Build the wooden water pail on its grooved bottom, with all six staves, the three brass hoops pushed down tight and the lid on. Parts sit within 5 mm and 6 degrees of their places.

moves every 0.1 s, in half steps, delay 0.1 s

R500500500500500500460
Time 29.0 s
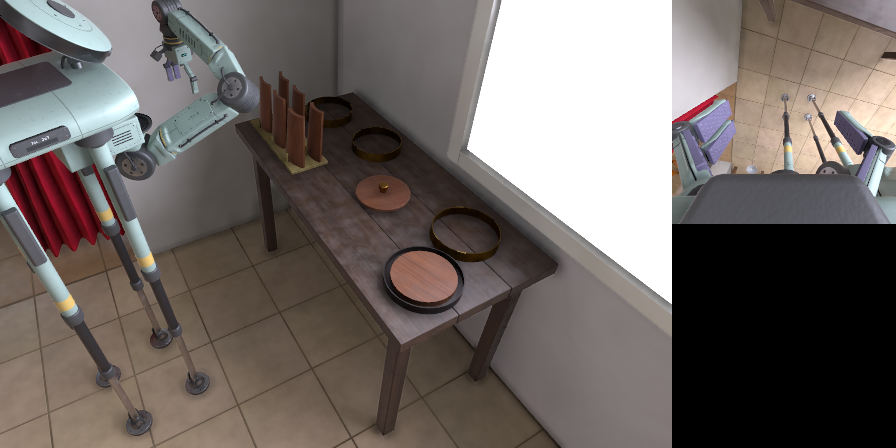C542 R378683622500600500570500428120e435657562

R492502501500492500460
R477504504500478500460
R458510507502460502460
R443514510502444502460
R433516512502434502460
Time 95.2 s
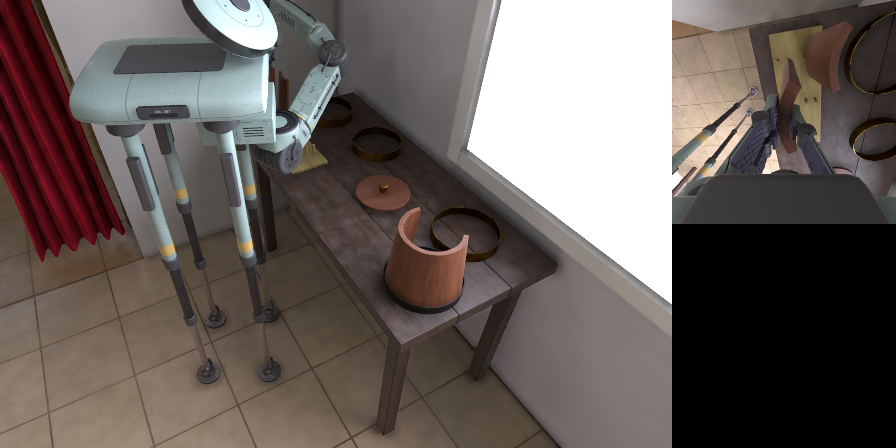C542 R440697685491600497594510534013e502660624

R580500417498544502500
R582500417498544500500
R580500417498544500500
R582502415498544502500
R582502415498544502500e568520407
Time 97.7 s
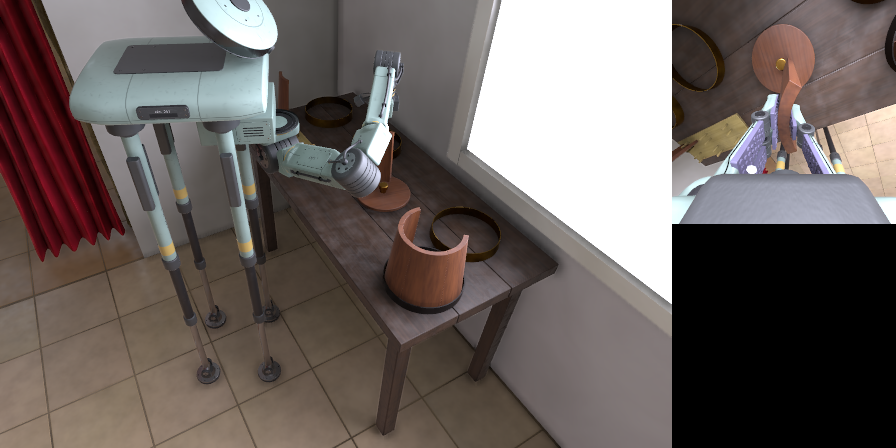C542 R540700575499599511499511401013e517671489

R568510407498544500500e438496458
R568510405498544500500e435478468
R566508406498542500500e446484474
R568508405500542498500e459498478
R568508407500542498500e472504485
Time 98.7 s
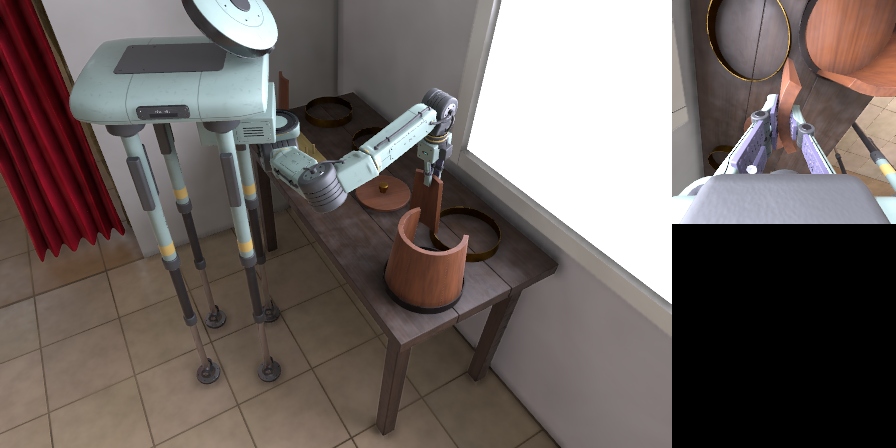C542 R574705526507599509429511430013e497672476

R557514409498540498500e502502500
R550514414498538498500e506504501
R546516417498538498500e508504501
R541518420498536500500e508508501
R531518432500528500500e508506501
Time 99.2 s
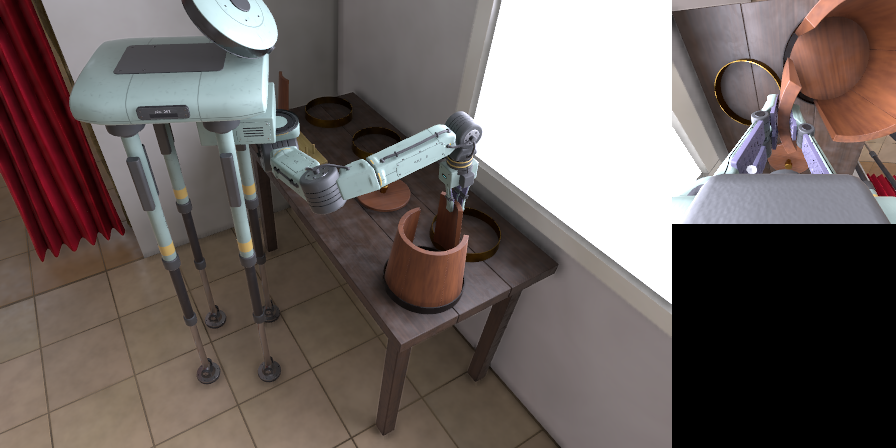C542 R587709503510599505409511459013e497673476

R521514449500522500500
R511506475
R505502493498504498500
hold
hold
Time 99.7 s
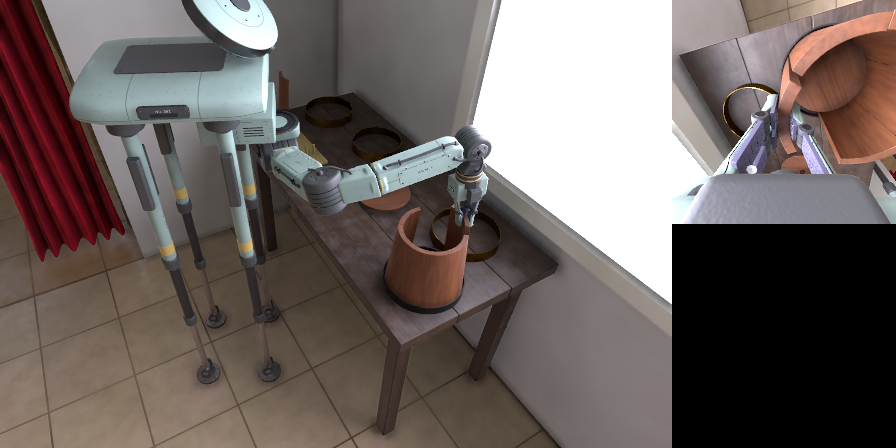C542 R591712494511599503405511471013e498674476

R501502496
R503506492502500500500
R503510492
R502512498
R500518500
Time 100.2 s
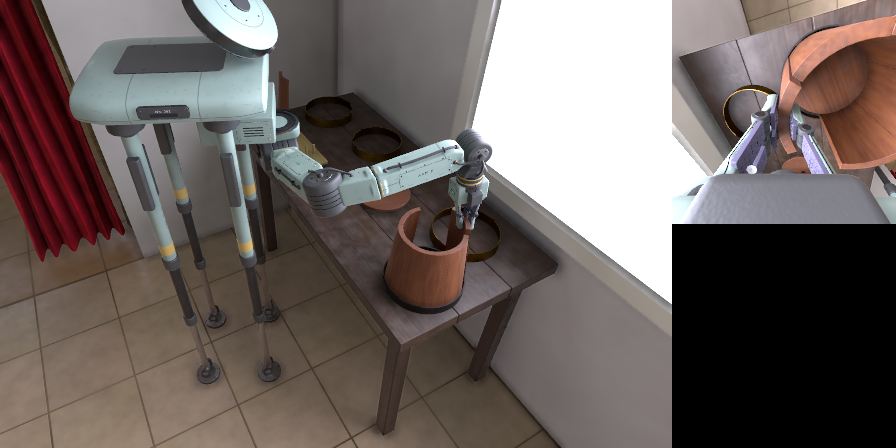C542 R591714493511599504405511471013e498675475

R500524500
R500522500
R500518500
hold
hold
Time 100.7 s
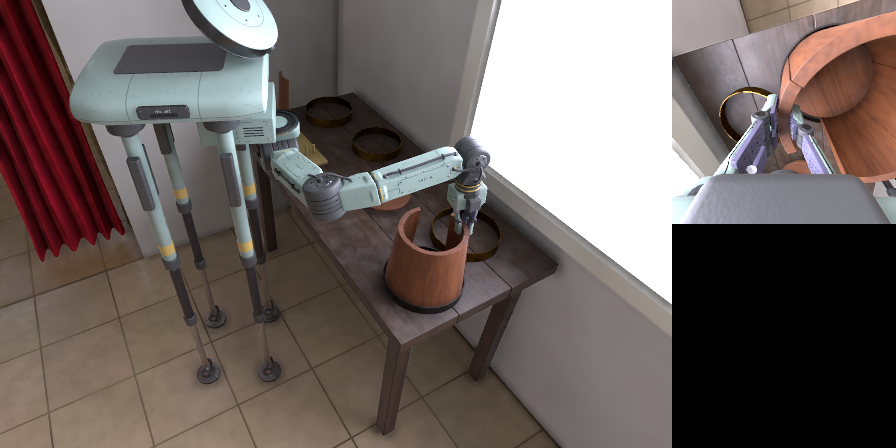C542 R591719493511599504405511471013e498678474

R500500500
hold
R500500500500500500523
hold
hold
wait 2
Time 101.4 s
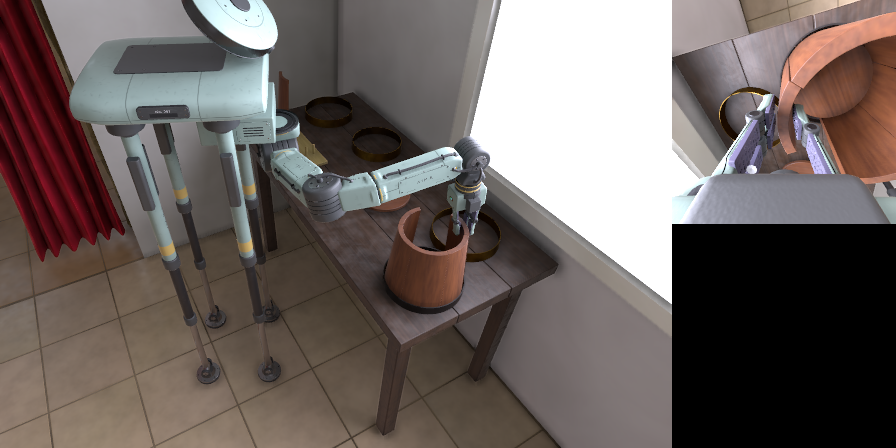C542 R591719493511599504405511471027e498678474

hold
hold
hold
R498478500
R494454499500498500500e499472508
R487424506500496500500e496458511
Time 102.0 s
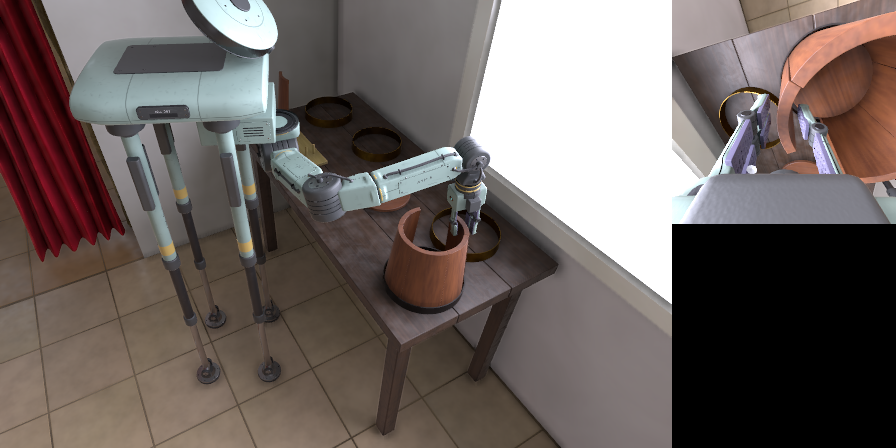C542 R591718492511599504405511471036e498678475

R477412516500492500500e492452513
R461432546500480500500
R446464576500466500500
R436492594500458502500
R435500598500456502500e479502490
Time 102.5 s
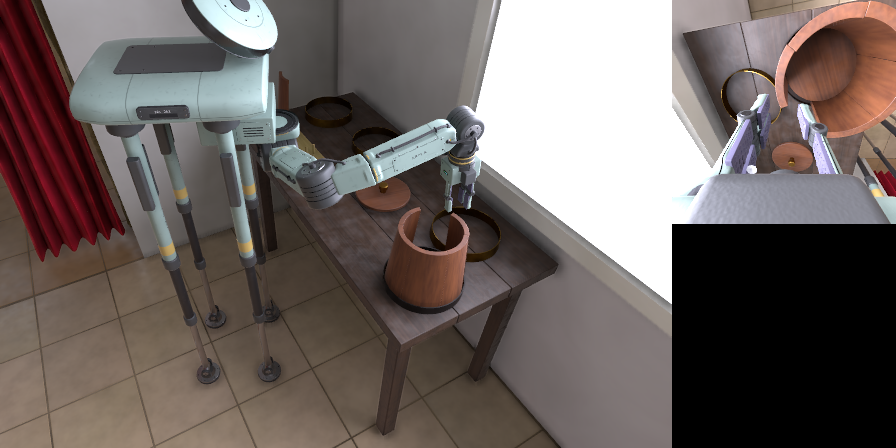C542 R584701501511599505410512459036e494669476

R435502598502458502500e485502493
R435504600502458500500e491504494
R435504600502456500500e500508498
R435504600502456502500e508506501
R435504600502456502500e515504505
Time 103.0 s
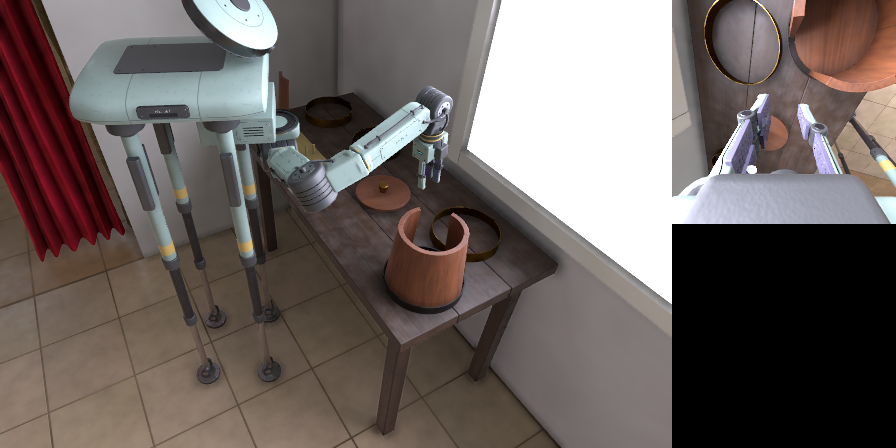C542 R567701526508599508431512428036e491670474

R435504600500456502500
R435502600500456500500
R435502600502458502500
R435504600502458502500e541496522
R433504600502456502500e544490526
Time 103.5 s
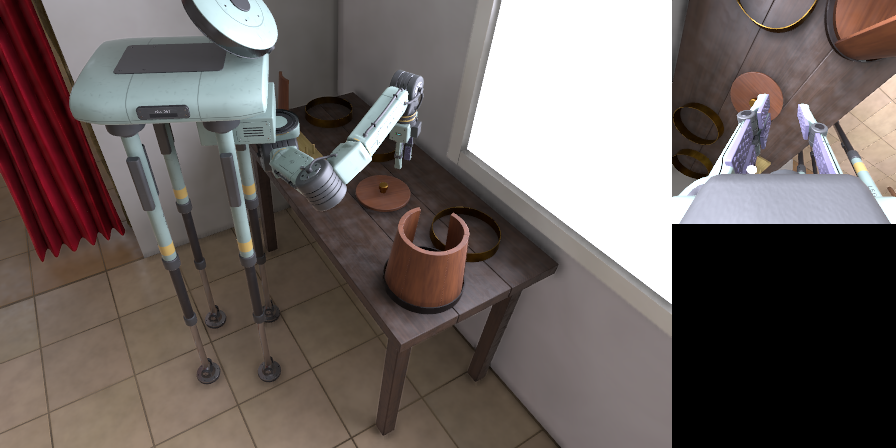C542 R551701551504599510462511408036e497670476

R435502598502456500500e549488533
R435502600502456500500e558486541
R435504602502456500500e564486550
R433502602502456502500e567480559
R435502600502456502500e567478569
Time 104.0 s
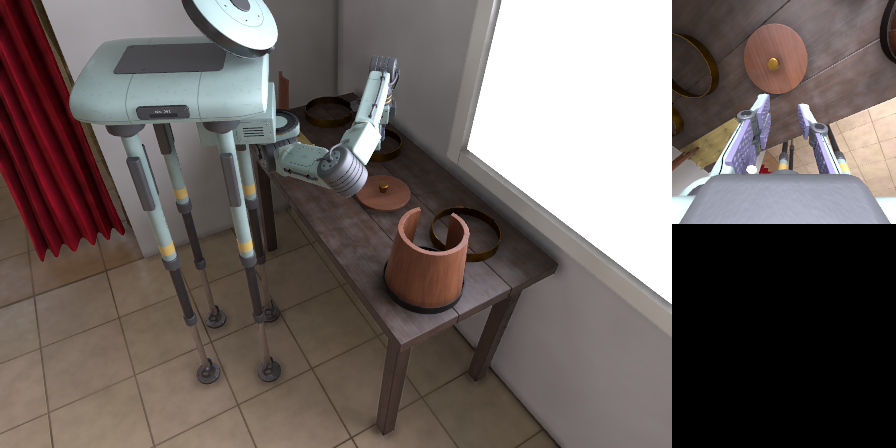C542 R534702576501599511499511401036e510666486

R435502598502458500500e568482575
R435504598502458500500e585506591
R435502598502458500500e585508603
R437502598502456502500e583512617
R435502600500456500500e573508627
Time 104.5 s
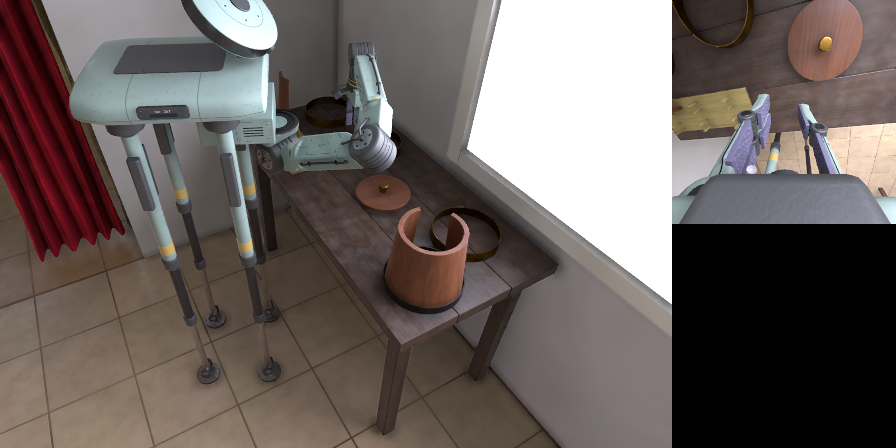C542 R518703601496599510536511407036e529663507

R435502600500456500500
R438502596502460500500
R435500598502458500500e538512639
R436502596502458500500e529520643
R435504598502458500500
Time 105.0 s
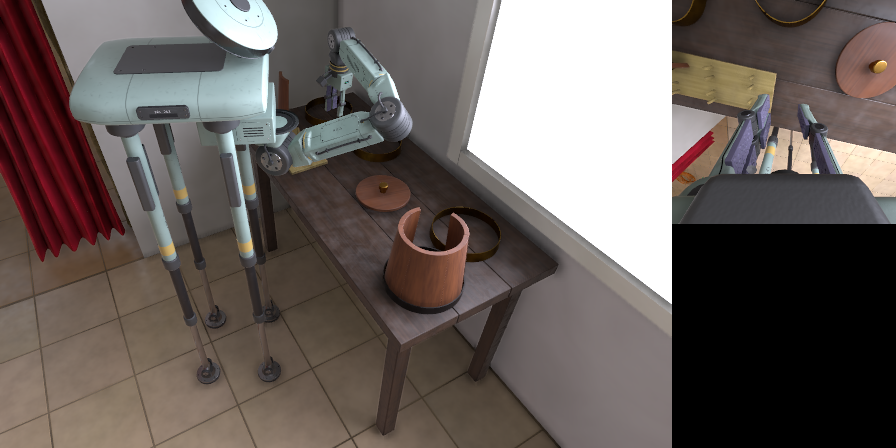C542 R502703626493599507568510427036e542663541

R435502598502458500500
R438502596502458500500
R438502596502458500500
R438502596502458500500e465498616
R438502596502458500500e457500612
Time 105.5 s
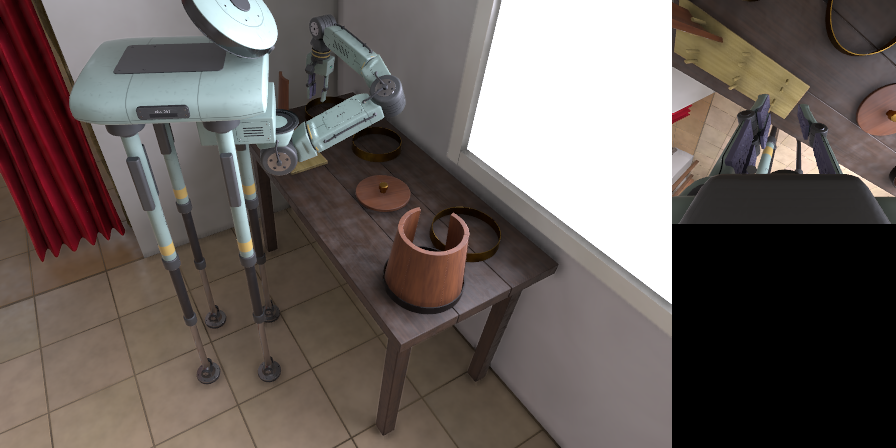C542 R485703651490599504590511457036e541665576

R440500597502458498500e450504609
R437502598502458500500e444510610
R437502598502458500500e437510602
R437502598502458500500e427510599
R437502600504456499500e418512595
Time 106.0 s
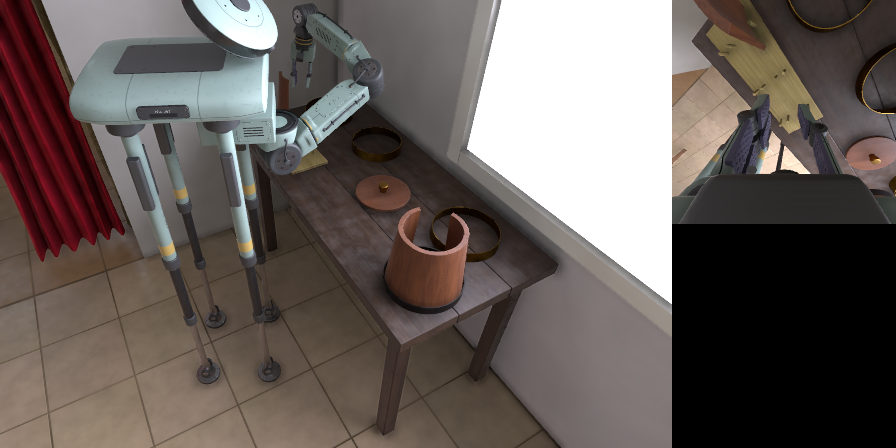C542 R469704675489599500599511493036e527666605

R440502597504458499500e413512586
R442500595502460500500e404512580
R445500592502462500500e398502569
R456502575502468500500e411500551
R470500555504476499500
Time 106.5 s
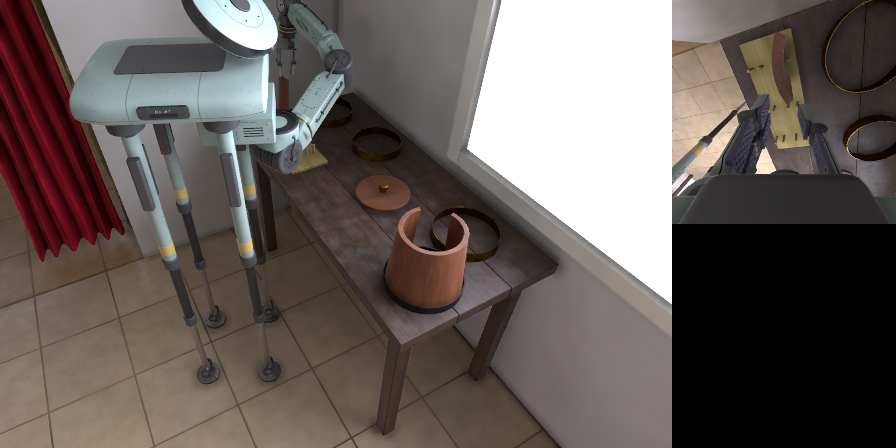C542 R453704699490599496595511529036e503669627

R487500528
hold
R504500503502500500500
hold
hold
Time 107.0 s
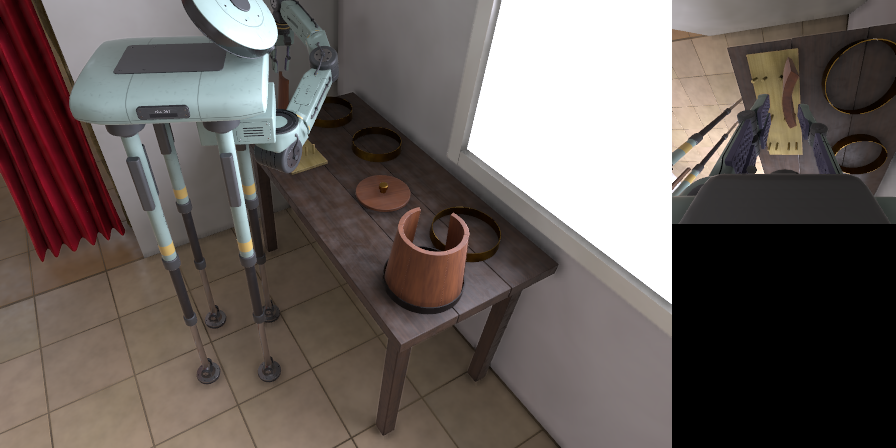C542 R448704706491599496591510539036e494669632

hold
hold
R500516500
R498534500500498500500
R498548500
R496548499
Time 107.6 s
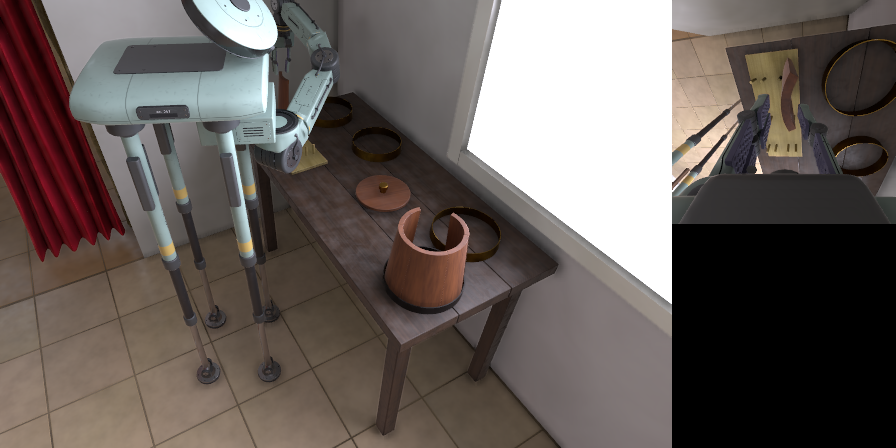C542 R448708706491599496591510540036e495671632

R496546497e514516499
R498538498
R498524498
hold
hold
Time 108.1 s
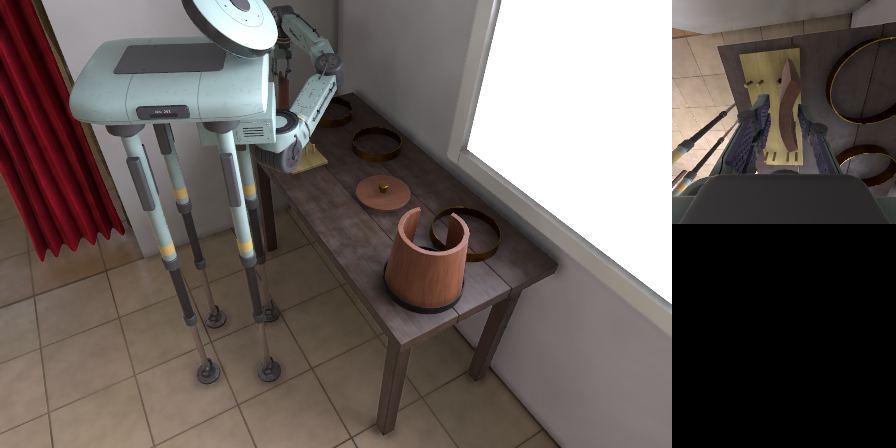C542 R448718706491599496591510540036e498675632

R500498500500500500464
hold
hold
hold
hold
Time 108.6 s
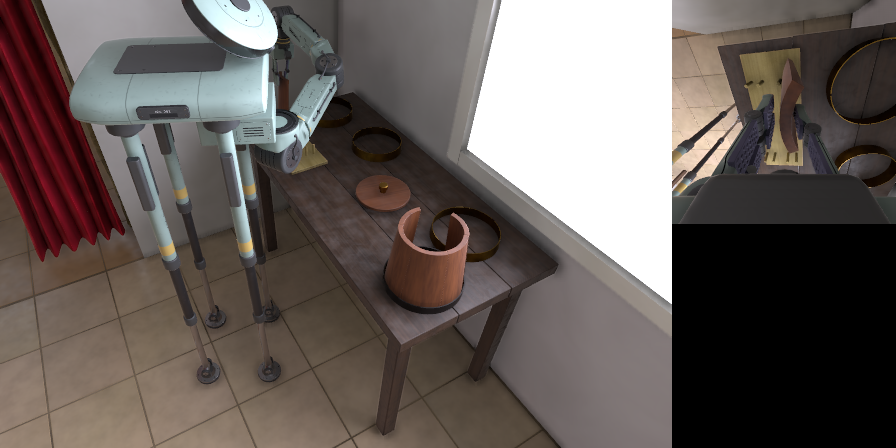C542 R447718706491599496591510540021e498675632

hold
hold
hold
hold
hold
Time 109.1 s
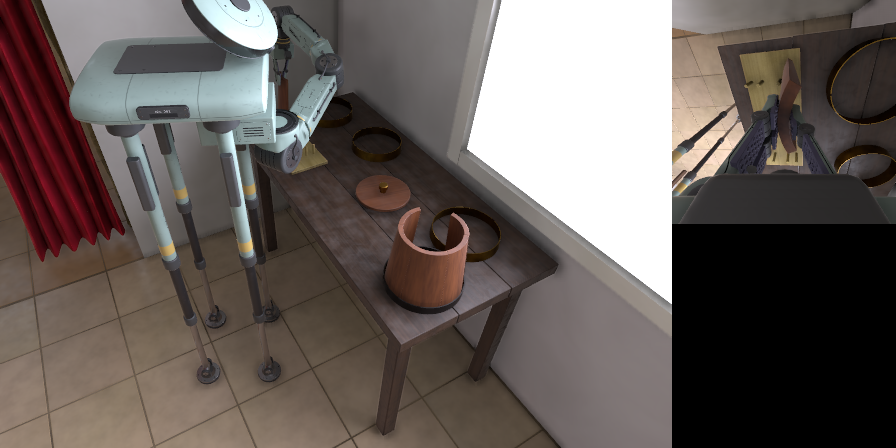C542 R447718706491599496591510540013e498675632

hold
hold
R500478500
R500454500
R500426498
R505414493500502500500e481456492
